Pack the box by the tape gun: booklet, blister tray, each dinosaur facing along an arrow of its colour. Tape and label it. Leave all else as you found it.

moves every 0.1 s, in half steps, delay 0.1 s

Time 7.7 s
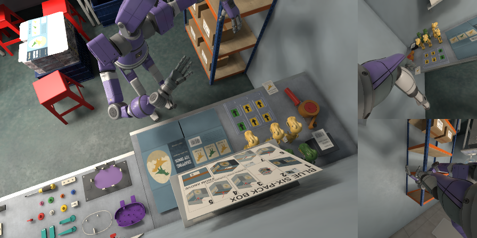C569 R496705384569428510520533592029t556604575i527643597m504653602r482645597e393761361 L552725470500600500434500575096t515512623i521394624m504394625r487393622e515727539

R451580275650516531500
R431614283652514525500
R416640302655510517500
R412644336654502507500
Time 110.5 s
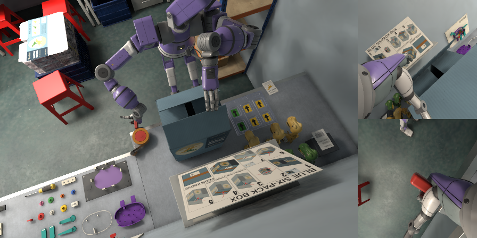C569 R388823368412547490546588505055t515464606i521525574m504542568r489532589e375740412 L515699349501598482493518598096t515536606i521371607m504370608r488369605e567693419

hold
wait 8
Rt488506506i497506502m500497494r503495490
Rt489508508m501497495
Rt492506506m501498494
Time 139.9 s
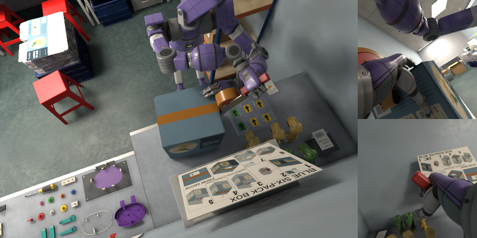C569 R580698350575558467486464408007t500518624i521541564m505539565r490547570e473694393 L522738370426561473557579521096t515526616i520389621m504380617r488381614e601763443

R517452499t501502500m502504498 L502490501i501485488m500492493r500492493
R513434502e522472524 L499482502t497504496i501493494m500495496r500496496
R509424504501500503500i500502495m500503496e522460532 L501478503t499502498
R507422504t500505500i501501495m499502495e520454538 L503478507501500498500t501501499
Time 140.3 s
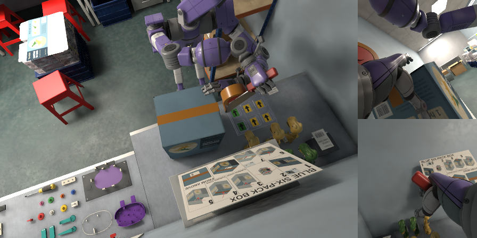C569 R584687350576556466485464408008t501519623i520542566m507541566r490547570e478691396 L522736370426561473557579521096t514536607i521370607m504370608r488370605e601762443

R502432504e517458536 L507476519
R495450504501500506500e508472524 L511478531
R473474501502498511500i500500498m500500498e482484505 L517484536499500502500
R448490502506498516500i500501497 L521488533
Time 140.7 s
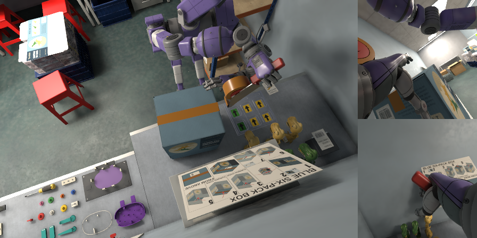C569 R584674351575557467485465407005t500521623i521542565m506540565r490547570e482683403 L524731375426562473558579521096t515536606i521370607m504370608r488370604e604759444

R421502500509496523500i500501496m499500496 L520494521499500504500
R398506502510494528500t500501500m499501495 L521496509501498506500
R384510502513492531500i500501495m499501494 L521498502501498506500
R382512503515492532500 L518500498498498506500
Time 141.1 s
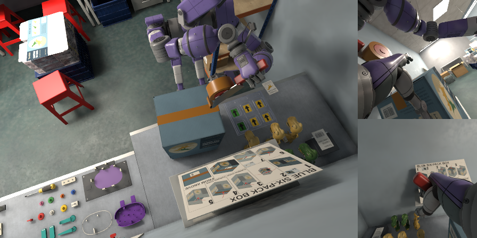C569 R565675351567569473493470405003t500522623i521541565m505539565r490547570e468681399 L529729378424559472555581522096t515536606i521370607m504370608r488370604e607759450

R385512503516492534500e420494497 L518502498498498506500
R385510503516492534500e427496502 L521502497501498506500
R385510503514492533500e429498505 L521500497501498506500
R384512502516492534500e434500509 L518502498501498506500
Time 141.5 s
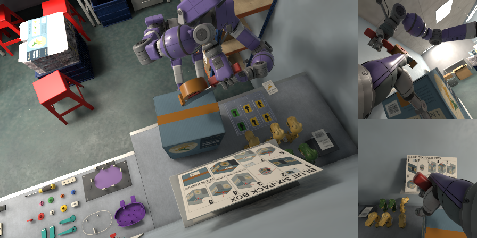C569 R539679352552584485504480402003t500522623i520541564m505539565r490547570e450681397 L533729378422555470551583523096t515536606i521370607m504370608r488370604e607761453

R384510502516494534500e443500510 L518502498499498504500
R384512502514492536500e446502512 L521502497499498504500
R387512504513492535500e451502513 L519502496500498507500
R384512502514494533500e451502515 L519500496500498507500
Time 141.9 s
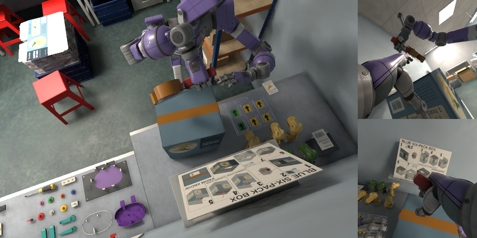C569 R513682353533594497513492401003t500522623i520541564m505539565r489547570e436681398 L538730377421552469547585523096t515536606i521370607m504370608r488370604e607763455

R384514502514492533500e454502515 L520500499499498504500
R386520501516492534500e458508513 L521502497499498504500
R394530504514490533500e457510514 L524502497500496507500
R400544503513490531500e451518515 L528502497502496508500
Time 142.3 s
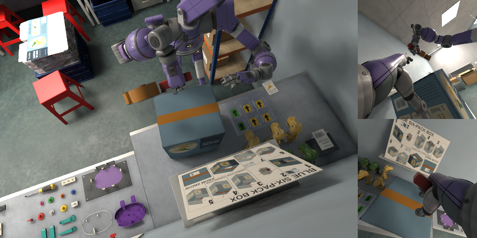C569 R487686354513599509519506402003t500522623i520541564m505539565r489547570e424683401 L542730376419548467542587524096t515536606i521370607m504370608r488370604e607764456

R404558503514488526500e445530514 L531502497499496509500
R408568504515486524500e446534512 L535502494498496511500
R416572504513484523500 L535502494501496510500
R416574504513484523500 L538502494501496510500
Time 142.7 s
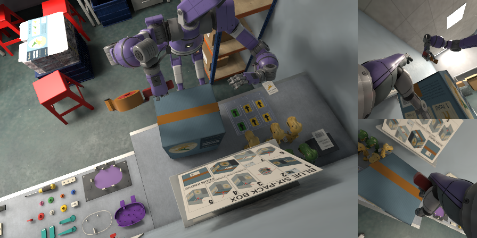C569 R466700355495598520527521406003t500522623i520541564m505539565r489547570e412689404 L549730375417542464535590525096t515536606i521370607m504370608r488370604e606767459

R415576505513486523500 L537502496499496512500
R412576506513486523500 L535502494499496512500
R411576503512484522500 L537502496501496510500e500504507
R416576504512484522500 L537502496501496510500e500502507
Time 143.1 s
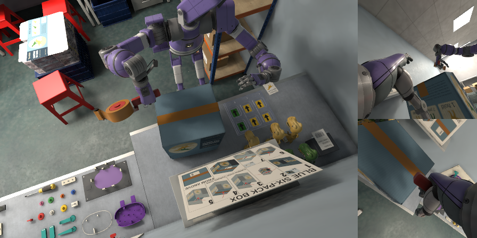C569 R445718357478593529534535413004t500521623i520541564m505539565r489548570e401699407 L557730374414535462526593526096t515536606i521370607m504370608r488370604e605770460

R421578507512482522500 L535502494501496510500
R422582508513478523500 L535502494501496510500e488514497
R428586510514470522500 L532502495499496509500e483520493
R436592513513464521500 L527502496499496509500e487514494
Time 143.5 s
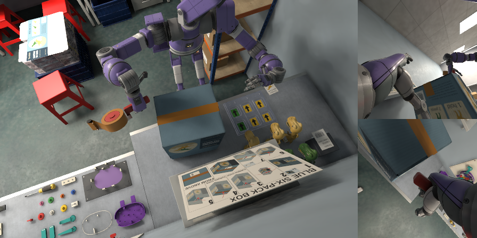C569 R427736358460585535540551424004t499521623i520541564m505539564r489548570e393708412 L565730372413529459519595527096t515536606i521370607m504370608r488370604e604771461

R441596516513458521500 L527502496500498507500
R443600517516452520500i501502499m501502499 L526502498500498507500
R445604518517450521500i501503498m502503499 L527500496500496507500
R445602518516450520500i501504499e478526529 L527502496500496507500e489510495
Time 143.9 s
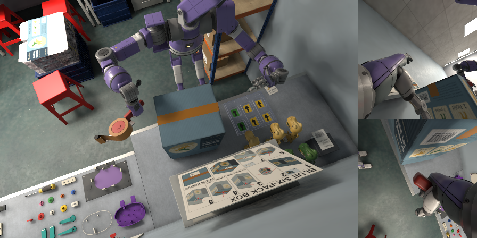C569 R413757362438573528554566448004t499521623i521541565m505540565r489548570e387716417 L571730371413523457512596527096t515536606i521370607m504370608r488370604e602773460

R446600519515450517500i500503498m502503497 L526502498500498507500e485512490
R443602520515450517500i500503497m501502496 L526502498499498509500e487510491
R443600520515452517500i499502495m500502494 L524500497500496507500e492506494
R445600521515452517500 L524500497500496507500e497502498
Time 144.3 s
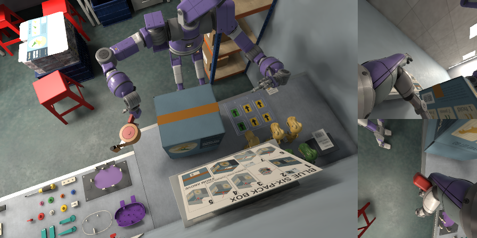C569 R399780365421560511557580480005t499521623i521542565m507541565r489548570e384722422 L576731371412518455506596527096t515536606i521370607m504370608r488370604e599776459

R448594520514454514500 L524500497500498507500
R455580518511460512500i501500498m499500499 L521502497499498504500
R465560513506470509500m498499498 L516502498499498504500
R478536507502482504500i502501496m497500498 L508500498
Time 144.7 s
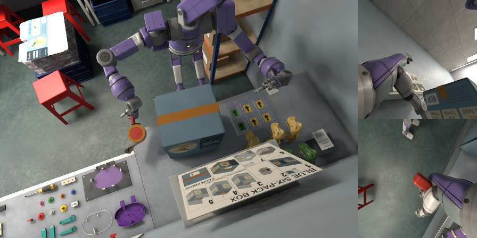C569 R388799369414549492549587509004t499521623i520541565m506540565r489548570e382727424 L581731370413514453501596527096t515536606i521370607m504370608r488370604e599776458

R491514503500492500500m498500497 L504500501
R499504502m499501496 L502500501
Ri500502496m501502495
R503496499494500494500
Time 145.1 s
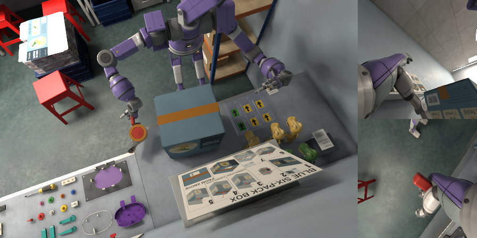C569 R386803369413548488546588514004t499521623i521541565m504540565r489548570e382728425 L582731370413513453500596527096t515536606i521370607m504370608r488370604e599776458

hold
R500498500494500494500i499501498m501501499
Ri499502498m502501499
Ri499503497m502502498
